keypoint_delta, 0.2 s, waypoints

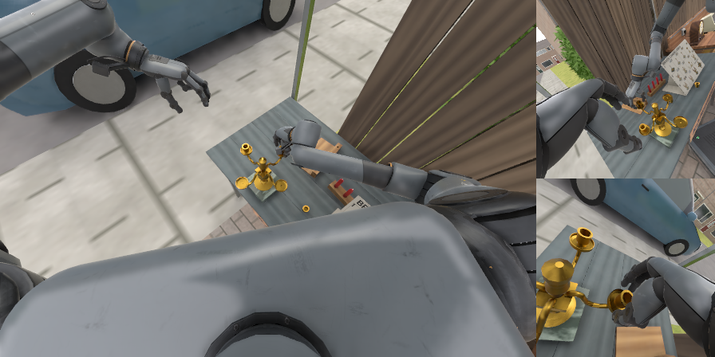R 58 627 414, 0 100 -5, -40 4 92, 46, tips 17 15 124, 26 78 124, 6 78 124, -13 40 67. L -223 387 410, 23 95 -21, -96 20 -19, 67, tips 17 -5 124, 27 -88 125, 6 -88 125, -13 -41 67. Base. Head -11 66. Camera 834, 0 91 41, 100 0 0

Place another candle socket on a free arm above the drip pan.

R500490500498500504502500496t501500500i500500500m500500500r500500500 L500500500496501499504499501t500500500i500500500m500500500r500500500
